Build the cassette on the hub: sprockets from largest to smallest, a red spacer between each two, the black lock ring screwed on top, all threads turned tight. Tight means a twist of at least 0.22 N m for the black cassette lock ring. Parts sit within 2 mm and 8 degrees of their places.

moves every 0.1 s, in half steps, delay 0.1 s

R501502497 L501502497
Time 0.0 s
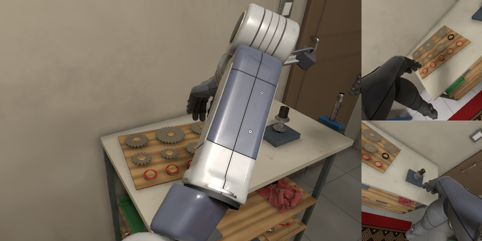C530 R622566393500600500471500596096t515488623i521606624m504606625r487607622l472604602e692559347 L521568358500600500529500404096t515512623i521394624m504394625r487393622l472396602e497565278

B502500500
B508500500
B516501501
B523501502
R498504505 B530501502
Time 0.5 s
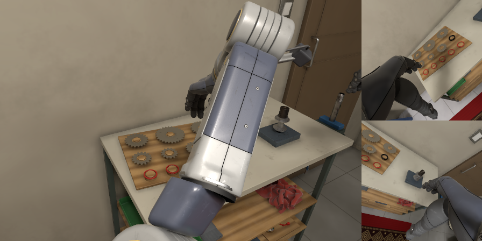C530 R621566397500600500471500596096t515488623i521606624m504606625r487607622l472604602e690559350 L519568361500600500529500404096t515512623i521394624m504394625r487393622l472396602e496565281

B537502502
B542502502
B546502503
B549502503
L501500497 B551503503
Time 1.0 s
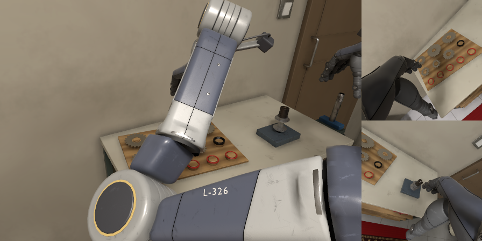C530 R611566419500600500470500595096t515488623i521606624m504606625r487607622l472604602e682559371 L511569382500600500530500405096t515512623i521394624m504394625r487393622l472396602e489565300

B553503503
B553502503
B552502503
B549502503
B546502503
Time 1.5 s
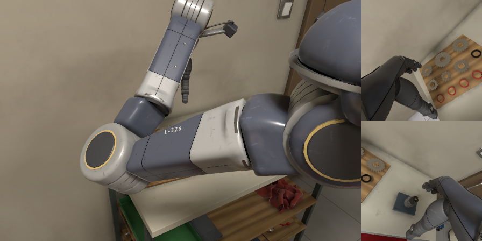C530 R599566446500600500469500595096t515488623i521606624m504606625r487607622l472604602e671559399 L499569409500600500531500405096t515512623i521394624m504394625r487393622l472396602e478565326

B542502503
B537502502
B531501502
B524501501
B517501501
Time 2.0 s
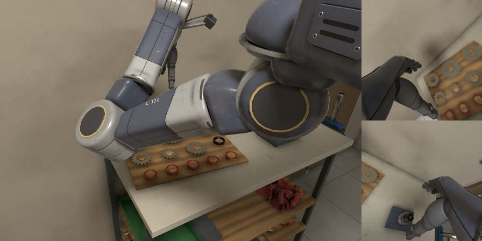C530 R591566466500600500468500595096t515488623i521606624m504606625r487607622l472604602e662559420 L490569427500600500532500405096t515512623i521394624m504394625r487393622l472396602e470565345

B509501500
hold
hold
hold
hold
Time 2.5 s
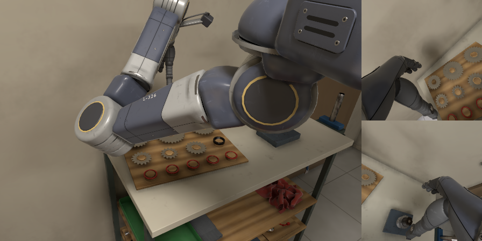C530 R590566468500600500468500595096t515488623i521606624m504606625r487607622l472604602e661559424 L489568429500600500532500405096t515512623i521394624m504394625r487393622l472396602e468565349

hold
hold
hold
hold
hold
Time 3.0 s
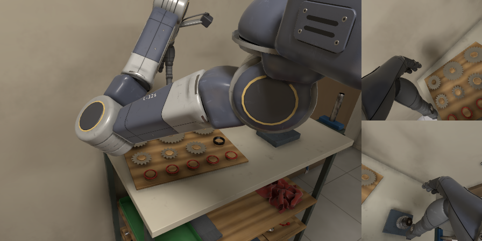C530 R589566469500600500468500595096t515488623i521606624m504606625r487607622l472604602e660559425 L489569430500600500532500405096t515512623i521394624m504394625r487393622l472396602e468565349

L501504497
Re495498504 L502508499e500504504
L502512499e500508504
Re495502507 L500516500e500512504
R501498497e494502510 L501520497e499516503
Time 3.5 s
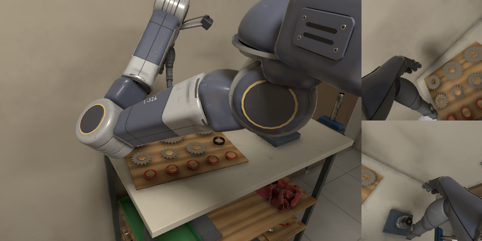C530 R589566469500600500468500595096t515488623i521606624m504606625r487607622l472604602e660560425 L489570430500600500532500405096t515512623i521394624m504394625r487393622l472396602e469566349

Re494504510 L501524497e499520503
Re492506511 L501526497e499524503
Re492506511 L501532497e500528504
Re491506513 L501536497e500532504
Re491508513 L501536497e500534504
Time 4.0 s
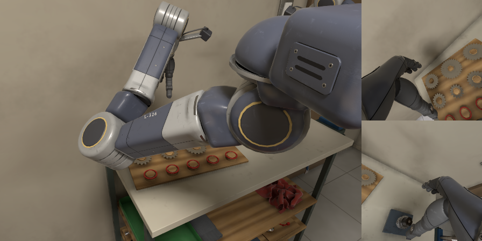C530 R589566469500600500468500595096t515488623i521606624m504606625r487607622l472604602e659562427 L489578430500600500532500405096t515512623i521394624m504394625r487393622l472396602e469573349

Re490508511 L501538497e500534504
Re490508511 L501542497e499536503
Re488508512 L501544497e499538503
Re487508511 L502544499e500540504
Re489508510 L502544499e500540504
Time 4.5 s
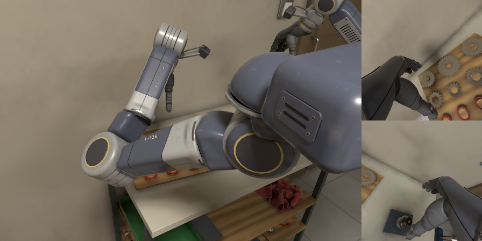C530 R589566469500600500468500595096t515488623i521606624m504606625r487607622l472604602e657565430 L489589430500600500532500405096t515512623i521394624m504394625r487393622l472396602e468584349

Re488508508 L501544497e500540504
Re488508508 L501542497e500540504
Re487508506 L501542497e500538504
Re487508506 L501540497e500538504
Re488508503 L499538498e500536504
